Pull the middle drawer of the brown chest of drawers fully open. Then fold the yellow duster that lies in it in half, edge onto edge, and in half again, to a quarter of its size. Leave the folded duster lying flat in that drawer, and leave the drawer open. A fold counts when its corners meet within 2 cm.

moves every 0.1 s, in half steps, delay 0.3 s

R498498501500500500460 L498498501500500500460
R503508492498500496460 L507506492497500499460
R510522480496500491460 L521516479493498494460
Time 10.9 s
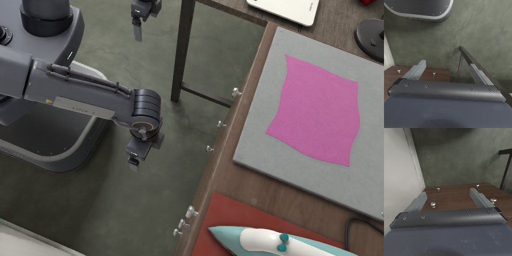C564 R495688325500600500537500593110e425595325 L490685433500600500537500593110e445576473

R521544459494500483500 L544534457489498490500
R529564440490500474460 L566548438484496485460
R537580428487500468500 L582560424481496482468
R541584423487500467500 L589564421478496482500
R541584423488500466500 L589564421477496480500
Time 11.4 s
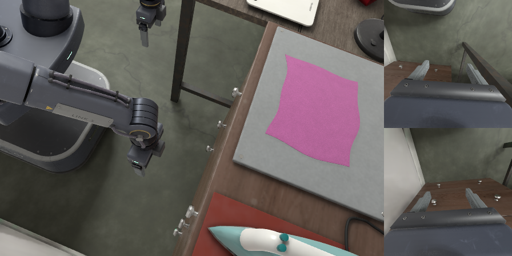C564 R499697317511599496537500593073e426598323 L498692425506600493535505593079e453580468

R539582422486500465500 L587564422477496480500
R539580422486500465500 L585562423477496480500
R539578427487500467500 L587562422475494481500
R532566436489500472500 L588560419475494481500
R525546453492500477500 L587560422477496480500
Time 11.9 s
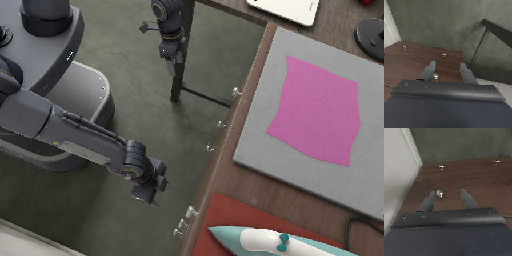C564 R510719297539591484537500593062e432611316 L521709405522594475534517593061e473594456

R515526471493500485500 L587560422477496480500
L584558425478496482500
R502498499499500498500 L573550435482496484500
L553536453485498487500
R498498501 L531518472491498491500
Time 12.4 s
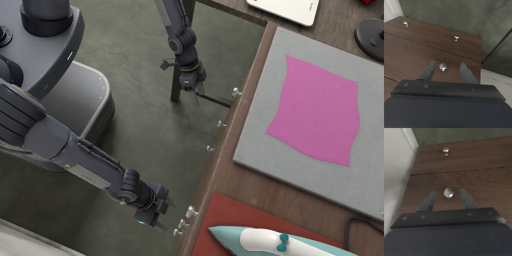C564 R515730286553582479537500593062e437621315 L543725384538583458534530589061e487616445

L514506491496498495500
hold
hold
hold
hold
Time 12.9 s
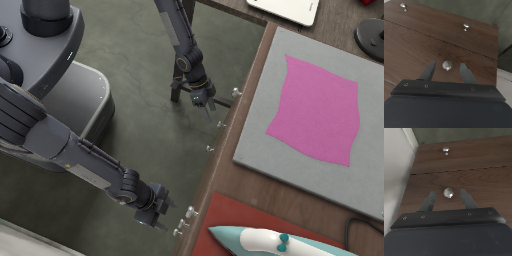C564 R515730287554582479537500593062e437621315 L551731377543577453534534588061e491626442

L500496500
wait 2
R500498500500500500484 L499498498500500500484
R509506496 L507506492
R523518492 L519516484
R540532486 L535530475
R551538483 L544536466
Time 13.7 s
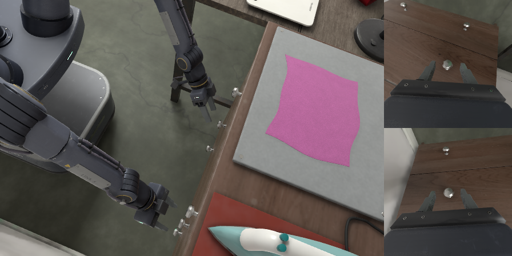C564 R516730286553582479537500593062e437622314 L551730377543577453534534588061e491626442

R543536482 L538534469
R532526487 L529524478
R515510493 L514510491
L504502498
R500498500500502500500
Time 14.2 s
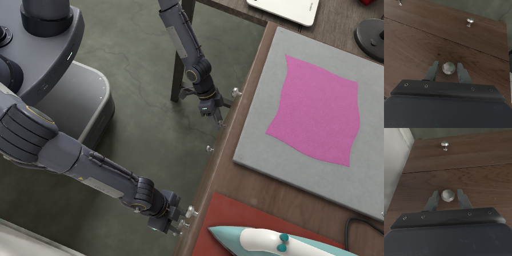C564 R526739282553582479537500593046e440638310 L560739370543577453534534588045e494642438

hold
hold
R498496501500500500460 L498496501500500500460
R498496501500500500460 L498496501500500500460
R498498501500500500460 L500498500500500500460
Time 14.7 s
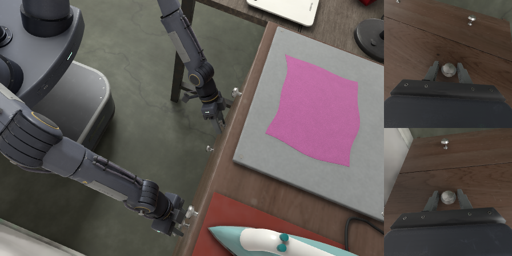C564 R527740282553582479537500593046e440639311 L562740369543577453534534588045e494643438

hold
R498498501500500500460 L498498496499502498466
R500498500500500500490
R500498500499500498490
R500498500499500498490
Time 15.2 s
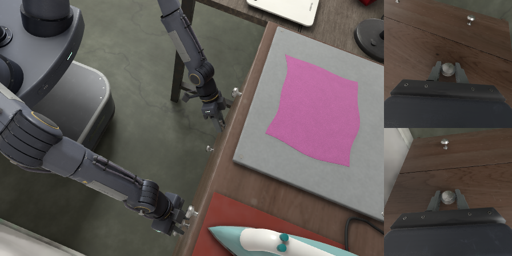C564 R527740282553582479537500593034e440639311 L562740370543577453534534588034e494643439

hold
R498498501500500500500
L496498497
R490498502 L488498499
R479498507 L478498504
R451498518 L449498515
R426498530 L423498525
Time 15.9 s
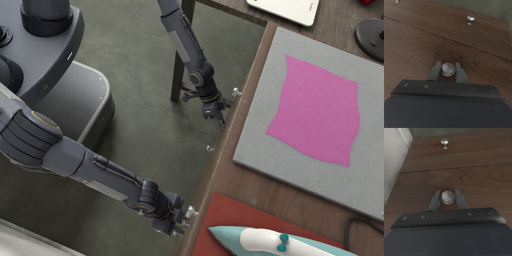C564 R527740282553582479537500593034e440639311 L562740370544577453535534588034e494642438

R403498539 L401498533
R396498542 L395498536
R391500542 L391498535
R390500543 L387500537
R390500543 L387500537
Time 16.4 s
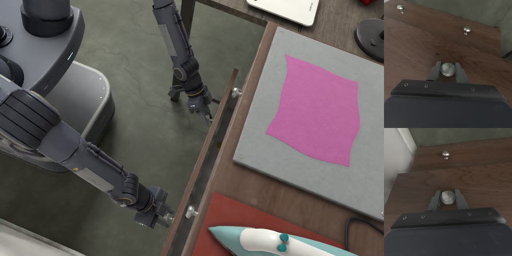C564 R510740289554581479537499593034e442624319 L545739376544576453535534588034e490628435

R391500542 L390500538
R391500542 L390500538
R391500542 L390500538
R390500543 L388500539
R391502542 L390502538
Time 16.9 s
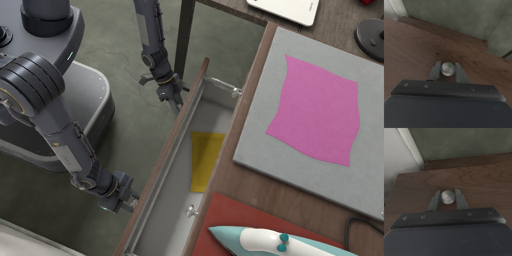C564 R484739299554581479537499593034e444616330 L518739387544576453535533588034e484618430

R395502540 L393502536
R401502539 L399502534
R418502532 L416502528
R437502525 L434502520
R454502519 L451502514
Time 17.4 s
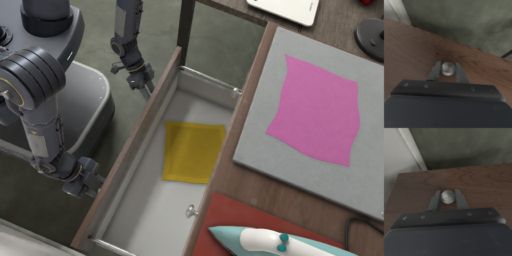C564 R458739309554581479537500593034e444616331 L493739397545576453535533588034e483618426

R461502516 L459502510
R468502513 L467502509
R476502511 L472502506
R484502508
R489502505
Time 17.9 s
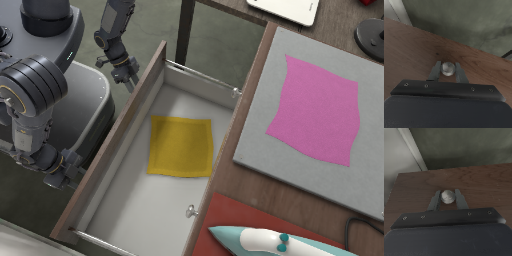C564 R448739313554581479537500593034e445619328 L482739401545576453535533588034e483621424

hold
hold
R498498501500500500500 L498498501500500500500
hold
hold
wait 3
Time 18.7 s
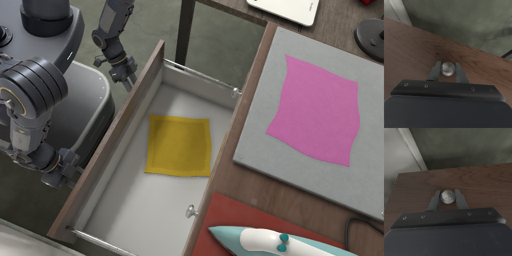C564 R447739314554581478537500593034e444619328 L482739401545576453535533588034e484622424

hold
hold
R500498500500500500512 L500498500500500500512
hold
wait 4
R496496502 L496496502
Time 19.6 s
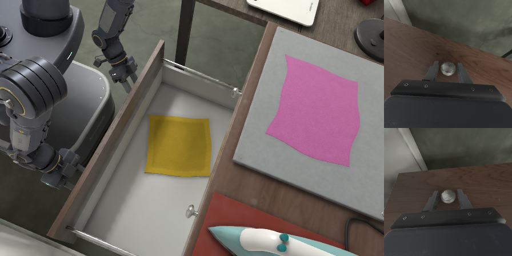C564 R447739314554581478537500593046e444619328 L482739401545576453535533588046e484621424

R485482507504502503500 L485484505500500504500
R476460511507506506500 L475464507499496507500
R477426517511514506500 L474430510502488510500
R483400525517520508500e409360536 L480406509504482514500
R496380535524528509500e373336568 L488382508506474517500
R510380540529534511500e346350572 L497384508507468521500
R521404535529534511500e350396537 L505402502507468521500
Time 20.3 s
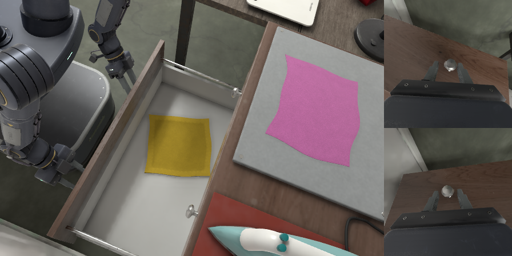C564 R443728316550584480543496590046e433600331 L478729403543579457528534590046e476605429

R530424526527530510500e371440498 L514420496505472520500
R541444521525528511500 L524440491505472520500
R571460520528534513500 L551458481507466523500
R603480523534540515500 L579476465508460527500
R622494525537542514500 L600488458509458529500
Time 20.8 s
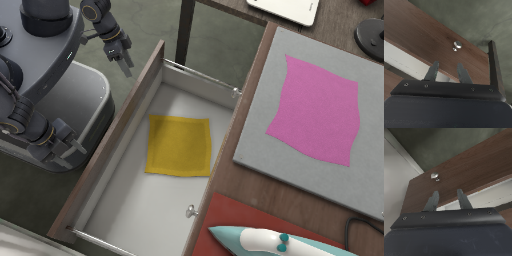C564 R448703324538592489567481572046e399575339 L479704403537588471498532595046e444576439

R623498527536540512500 L604494458509458529500
R598498521531532510500 L583500470508466523500
R567498515520522506500 L555500481505476515500
R532498507510510502500 L525498493502488508500
hold
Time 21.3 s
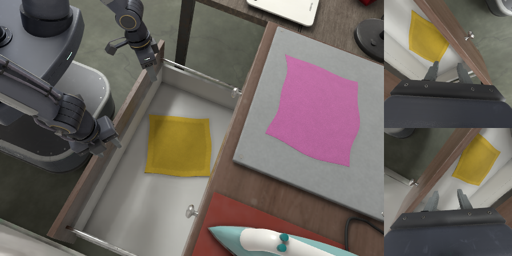C564 R476700330526596506589473537046e411584330 L501700394521597489459519589046e435588408

hold
hold
R513506500499504503500 L505508496495490503500
R530516504498508505500 L511518490491480509500
R553530509496512511500 L521530484483466517500
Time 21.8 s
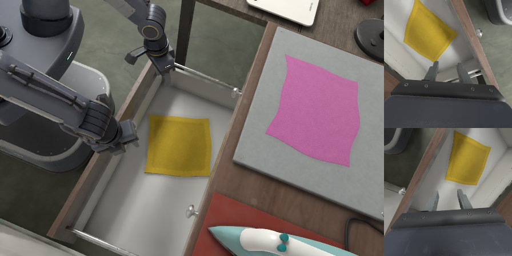C564 R482700331525596511592473529046e414586329 L506700392517598492451515586046e437590405

R569540510495516513500 L527538478477454522500
R580548511495518513500 L534546473472446524500
R579548509495518513500 L532548474473446523500e570548503
R575556509495516513500 L530552475473448523500e567552502
R569564510496516511500 L528560476477454522500
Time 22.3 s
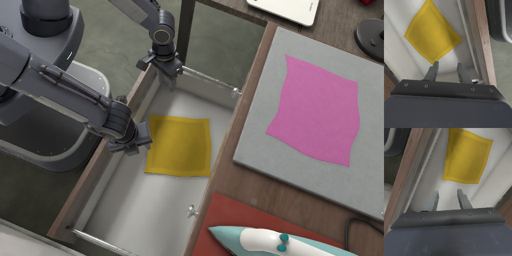C564 R494707332517598507596481520046e431595336 L511707388508598483427518567046e450598405

R561576509496514511500 L527574478478458519500
R557582509496512511500 L526582479480462518500
R552584507497512508500 L525582482481464516500
R549580506497512508500 L521578484483466515500
R539564504498510505500 L516562488488472512500
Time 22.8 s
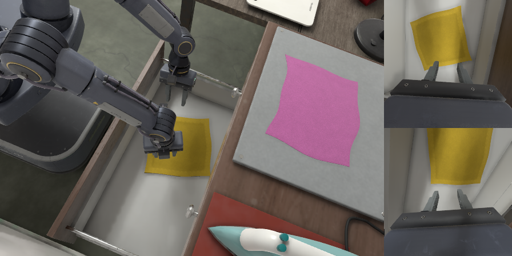C564 R513724335506600502600494507046e450619344 L519724381500593464404510526046e468613407

R527542505497506504500 L512540492493482508500
R513520500 L506518495495492503500
hold
hold
hold
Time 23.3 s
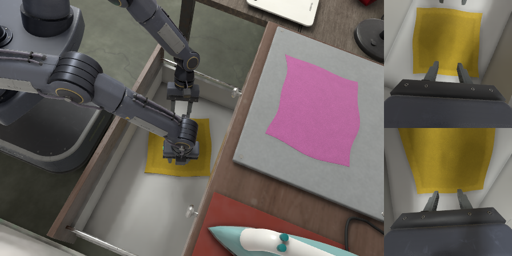C564 R523741336500600500600500498046e457640348 L523740378499589453400500502046e477625410

R500510500 L500512500
R501528502 L500528500e506530493
R500548500502500499500 L500546500
R502554499 L502554499
R500550500 L502552499500498500500
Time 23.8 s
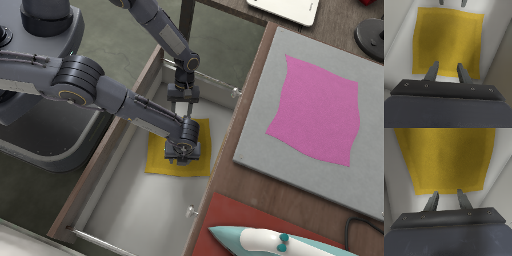C564 R523743336500600499600500498046e458643347 L524742378500588453400501502046e478628410

R501538502 L500540500
R500524500 L497524499500500500500
R497516499 L498518501
R498508501
hold
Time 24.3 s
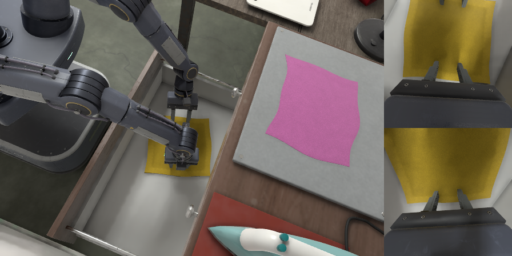C564 R524755336500600500600500498046e458654347 L524754377500588453400500501046e481637410

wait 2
R498502501500500500490 L498504501500500500490
R498502501500500500490 L498504501500500500490
R498502501500500500490 L498504501502500499490
L498504501502500499490
L498504501500500500490
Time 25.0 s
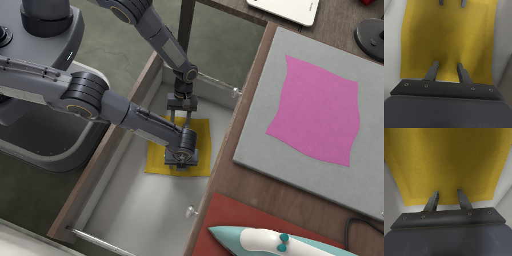C564 R524756336500600500600500498046e458655347 L524755377500588452400500502046e481638410

R498502501500500500490 L498504501500500500490
R498502501500500500490 L498504501501500502490
R497502499500500500490
L498504501500500500490
R496502502500500500490 L498504501502500499490
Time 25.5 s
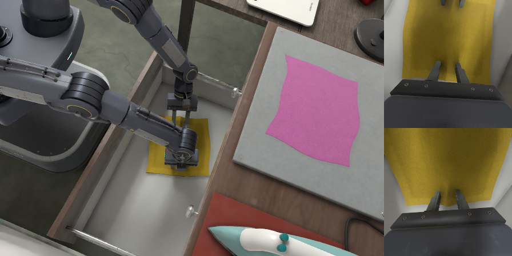C564 R524756336500600500600500498036e458656347 L524755377500588453400501502030e481638410

R496502502500500500490 L498504501502500499490
R498502501500500500490
L496504502500500500491
L496504502500500500491
hold
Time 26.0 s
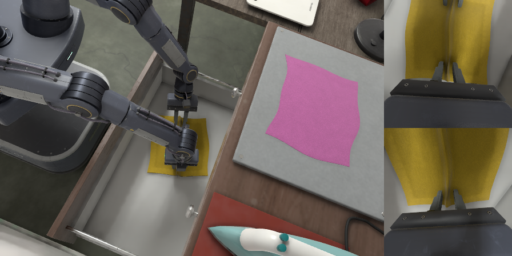C564 R524756336501600500600499498027e458655347 L524755377500588453400501502017e481638410

R496502500500500500491
R496502500500500500491
R496502502500500500495
R498502501
hold
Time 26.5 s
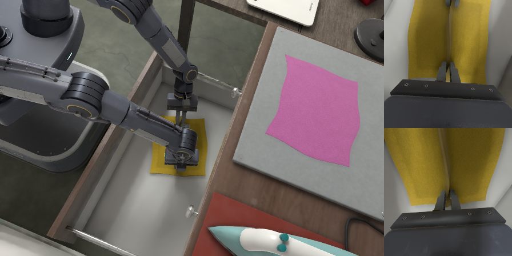C564 R524756336501600500600499498008e458655347 L524755377500588453400501502008e481638410

hold
hold
R498490496500502496490 L502490499501502497500
R498476492499504489500 L506476495500504491500
R502452486499508483500 L514452487500508482495e485462492
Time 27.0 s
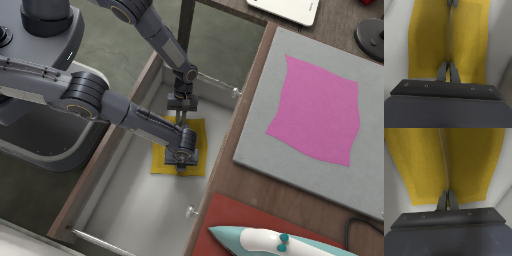C564 R524756336501600500600499498005e458655347 L524755377500588453400501502008e481638410

R505434482498512477500 L518434481500512476500e481450491
R507422477497514470500 L526424475497514470500e481446498
R506426475496516469500 L529426473497516470500
R508434470495520469500 L537434465495520469500
R512438464494524468500 L544438457493524466500
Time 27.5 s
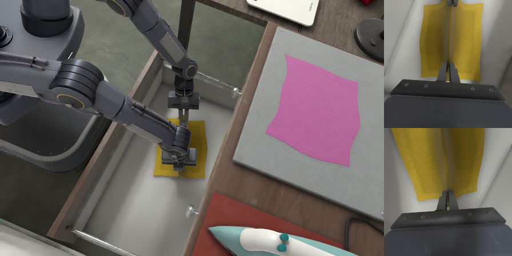C564 R525744332517598498598483490004e456635345 L528743373511587452402517509004e477628409

R513446461493526466500 L549446453490526465500
R513448461491526467500 L550446450491526467500
R510458469492522473500 L538460463494520474500
R506470480495516480500 L526472475495514480500
R501484488 L512484488
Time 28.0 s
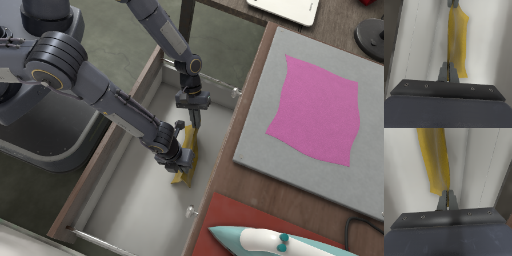C564 R528729323543589486585455473004e451619346 L540728362524578443415545527004e477622412

R500494496498502496500 L505492496498502496500
Le497504493
hold
hold
hold
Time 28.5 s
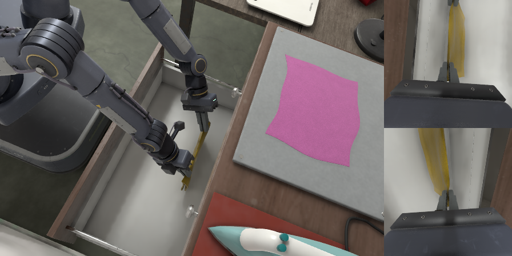C564 R529725320550584481579447469004e450616349 L543724359527575439421553531004e478622413

hold
L498500501
hold
L499500503
hold
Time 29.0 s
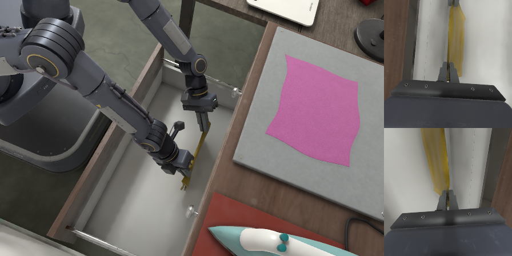C564 R529725320550585481579447469004e450616349 L543724359527575439421553531004e477622412

hold
L498498501
hold
hold
hold
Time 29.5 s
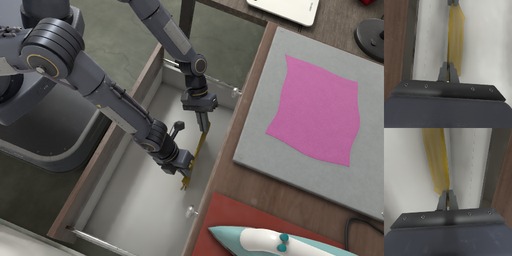C564 R529725320550585481579447469004e450616349 L543724359527575439421553531004e477622413

hold
hold
hold
hold
hold
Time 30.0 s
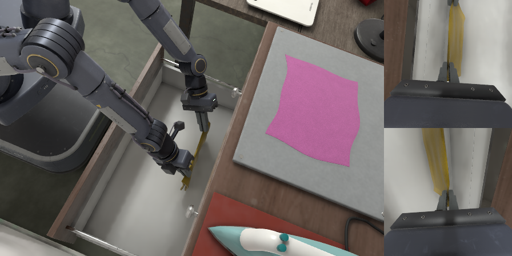C564 R529725320550585481579447469004e450616349 L543724359527575439421553531004e477622413

hold
hold
hold
R488506503 L489506505
R476516509 L476516509
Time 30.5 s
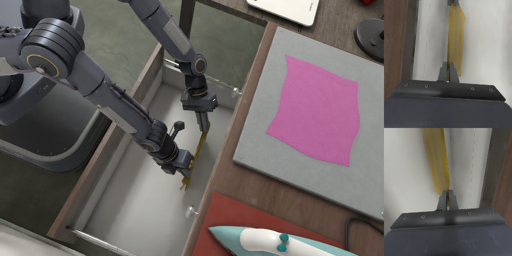C564 R529725320550585481579447469004e450616349 L543724359527575439421553531004e477622413

R457532518501500502500 L457530516
R444544522502500504500 L444542522501500502500
R438552524503500507500 L438552524503502505500
R438556524504500509500 L437556525503502512500e506520495
R438558524505500515500 L438558524505500515500e504522489
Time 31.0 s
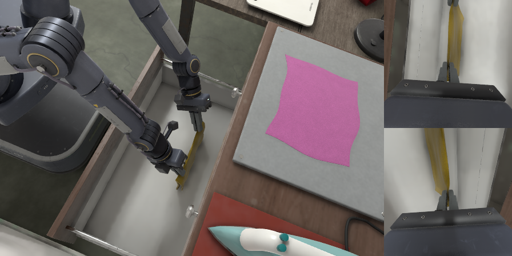C564 R521731323549585481579448469004e450617350 L536730362526575440421553531004e479622416

R438558524507500519500 L438558524508500518500
R438556524509500524500 L438558524511500524500
R439552522511500528500 L442550523511500528500
R453538518510500526500 L454538519510500526500
R468526513508500518500 L468524513507500519500
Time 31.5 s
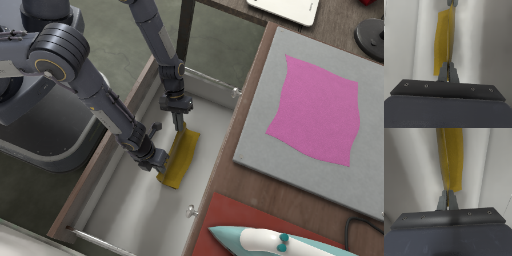C564 R505747329536592486586462466004e453621349 L520746368515581444414539534004e480627414

R484512508504500509500 L484512508504500509500
L493504503
R498498501
hold
R498498501500500500528 L498498501500500500528
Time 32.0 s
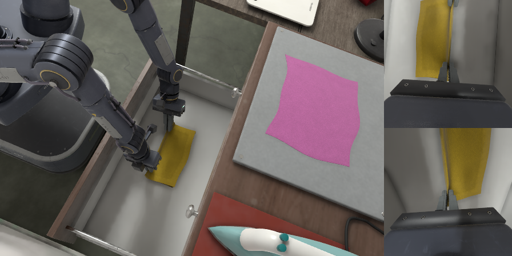C564 R498753332523597491590476465004e453624348 L513752371503586448410525535004e480630412

hold
R500498500
hold
hold
hold
R498496501 L500496500
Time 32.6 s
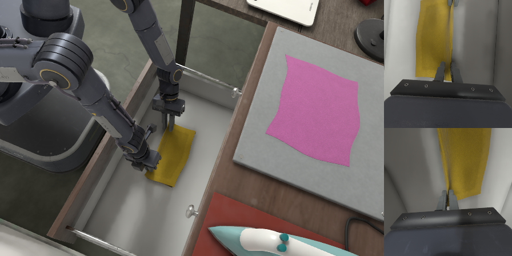C564 R498753332523597491590476465018e453624348 L513752371503586448410525535029e480630412

R496484502502500504500 L496484500502500504500
R493472503501498506500 L493468503503502505500
R496458511500490509500 L495440513511508504500e466456478
R501454522499476512500 L498418525520516500500e448438469
R519462535496456511500 L510398540530530488500e431428461
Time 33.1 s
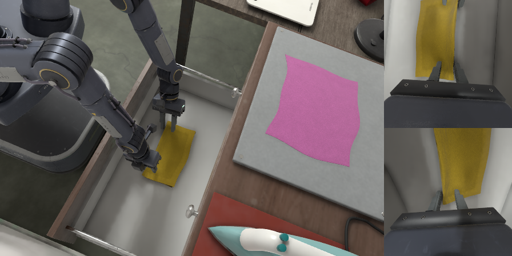C564 R497751332521597492591477464032e453622348 L512750371501586449409523536032e478627411

R535478546493438508500 L523392553538540478500e422430461
R543490550490428507500 L531388561543546473500e416440462
R546490551489424505500 L531388563545548473500
R547490553489426505500 L521396568540552472500
R544492552489426505500 L506406574532556474500
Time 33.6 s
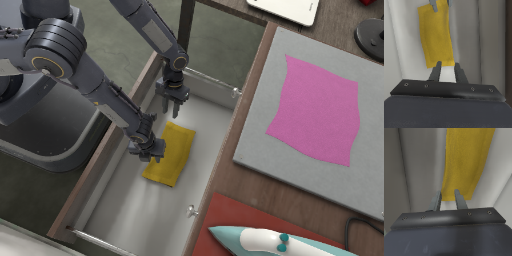C564 R502743340515599495599485500032e452619351 L515727380501595470423519560032e461610403

R544492552489426505500e510526502 L484426585524560480500
R543490550489426505500 L465442591516566486500
R545490550489426505500 L454452596512570488500
R542490547491430504500 L454458590508566489500
R534492539493444503500 L461466573507552492500
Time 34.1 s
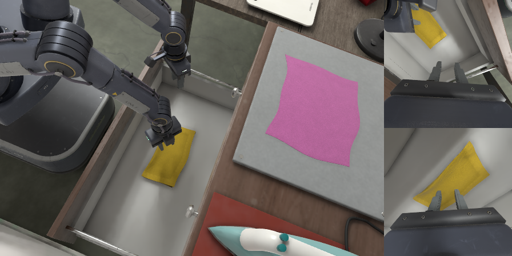C564 R514741353514599495577493563032e454625353 L516704400515599494465511593032e447592409

R523496525495462503500 L473476550506534495500
R511498515498480501500 L486488526503518496500
hold
hold
hold
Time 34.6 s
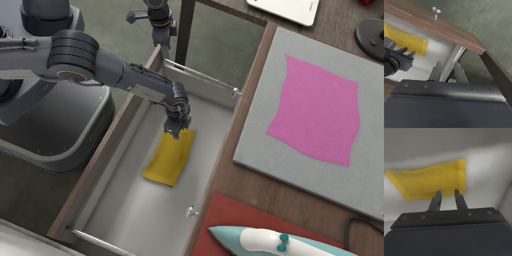C564 R523739363513599494538501593032e456631356 L507695418519598492511506599032e443580427

R502510510498500501516
R507526521495500503500
R512546536493498503500
R516556543490496502500
R512558541490496502500
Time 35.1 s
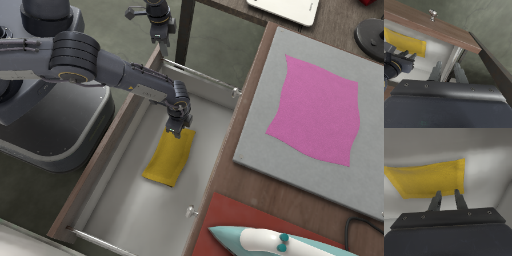C564 R523741365512599494536501593032e457634358 L507695419519598492512506599032e443580427

R507550525
R503536512498500501500
R502524504
R500510500
hold
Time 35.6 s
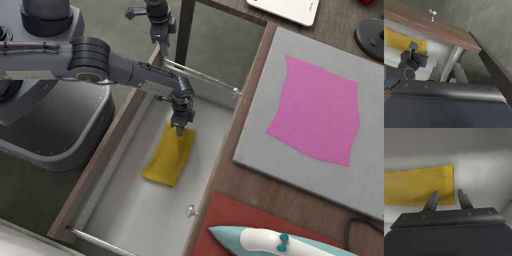C564 R527755373510599488534508594048e460650367 L507695419519598492512506599032e443580427

hold
R498504501500500500460
R498504501500500500460
R498504501502500499460
hold
R498504501502500499460
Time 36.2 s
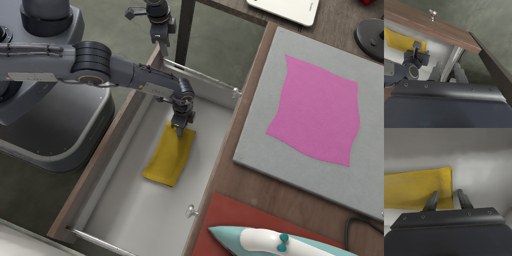C564 R527756373509599487535509593048e460652368 L507695419519598492512506599032e443580427

hold
hold
hold
hold
R495494498507500497500
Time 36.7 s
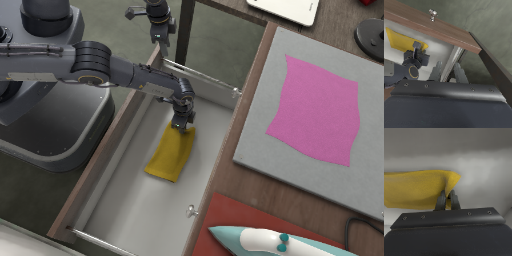C564 R527756373510599487535509593010e460651368 L507695419519598492512506599032e443580427

R491478491515500495500
R491456480526500490500
R488438470536500488500
R484434461542500485500
R482440451546500485500
R478452444548500484500
